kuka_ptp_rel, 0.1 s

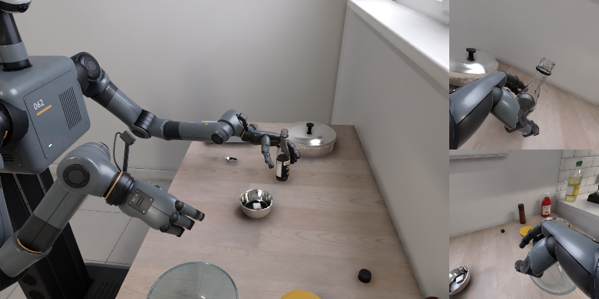R joints 6 25 2 136 20 -86 71, 547 -257 209, 40 53 -75, 80 -60 1, 15, tips 16 24 123, 25 69 125, 6 44 75, -13 40 67. L joints 23 24 -18 86 18 -37 81, 740 180 74, 47 -70 -54, -83 -56 0, 78, tips 17 1 124, 28 -94 125, 6 -94 125, -17 -94 121. Torso joints 610. Camera 715 -751 660, -15 85 -51, 99 15 -4

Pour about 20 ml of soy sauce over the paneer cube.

R: PTP_REL {A1 -0.02, A2 0.00, A3 -0.02, A4 0.07, A5 -0.03, A6 -0.02, A7 0.02}
R: GRIP(15.5)
L: PTP_REL {A1 -0.57, A2 0.48, A3 0.17, A4 0.71, A5 0.42, A6 -0.03, A7 -0.18}
